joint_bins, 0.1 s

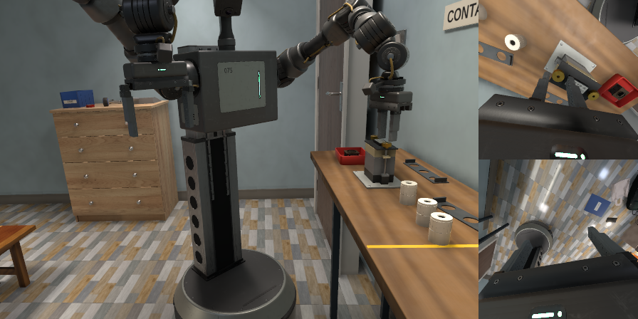R joints -23 136 20 106 -66 37 131, 448 -472 1064, 0 0 -100, 0 -100 0, 110. L joints 119 3 -130 74 -60 38 -133, 613 112 968, 0 0 -100, -91 41 0, 33. Torso joints 660. Base. Camera 1037 -747 1160, -76 60 -27, 63 78 -5

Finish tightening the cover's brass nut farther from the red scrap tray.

128 128 128 128 128 128 128 255 133 127 133 133 125 130 133 170 128 128 128 128
